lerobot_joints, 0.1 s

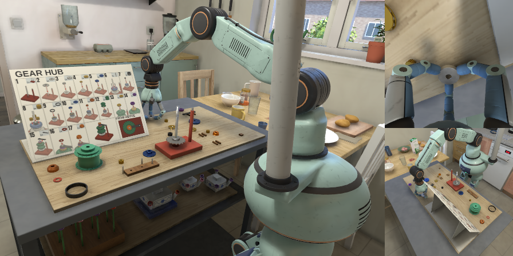R joints -1 53 66 0 52 -23, 617 12 20, 1 0 -100, 91 41 1, 33, tips 0 -25 132, 21 12 131, -21 12 131. Torso joints 263. Base. Camera -295 715 466, 62 -68 -39, -71 -70 8
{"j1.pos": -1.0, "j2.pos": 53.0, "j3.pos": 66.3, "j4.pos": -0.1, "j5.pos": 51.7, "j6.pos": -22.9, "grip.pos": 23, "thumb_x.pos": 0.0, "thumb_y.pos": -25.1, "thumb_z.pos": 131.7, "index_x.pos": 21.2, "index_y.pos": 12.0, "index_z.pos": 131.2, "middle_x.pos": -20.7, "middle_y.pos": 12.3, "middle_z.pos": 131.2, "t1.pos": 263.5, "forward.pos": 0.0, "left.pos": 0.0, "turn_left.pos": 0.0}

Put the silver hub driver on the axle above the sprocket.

{"j1.pos": -0.8, "j2.pos": 46.6, "j3.pos": 74.3, "j4.pos": -0.1, "j5.pos": 50.1, "j6.pos": -23.1, "grip.pos": 13, "thumb_x.pos": 0.0, "thumb_y.pos": -13.1, "thumb_z.pos": 125.1, "index_x.pos": 5.3, "index_y.pos": 3.2, "index_z.pos": 121.3, "middle_x.pos": -5.4, "middle_y.pos": 3.4, "middle_z.pos": 121.5, "t1.pos": 263.6, "forward.pos": -0.1, "left.pos": 0.0, "turn_left.pos": 0.0}
